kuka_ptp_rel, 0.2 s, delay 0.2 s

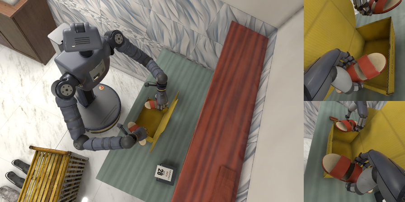R joints 49 31 -27 96 76 -93 -28, 542 -147 982, -3 4 -100, 34 94 3, 53, tips 15 15 124, 21 83 126, 4 82 125, -12 78 121, -28 80 109. L joints 43 25 -28 110 50 -93 0, 536 113 965, 0 1 -100, -72 70 0, 52, tips 15 -13 124, 20 -82 125, 4 -80 125, -13 -76 121, -27 -78 109. Torso joints 680. Base. Camera 557 -409 2190, -5 39 -92, 82 54 18

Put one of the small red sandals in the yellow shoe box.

R: PTP_REL {A1 0.02, A2 -0.02, A3 -0.03, A4 0.03, A5 -0.03, A6 -0.01, A7 0.05}
R: GRIP(38.0)
L: PTP_REL {A1 0.41, A2 -1.73, A3 -1.33, A4 -1.06, A5 -2.19, A6 0.61, A7 1.63}
L: GRIP(37.7)
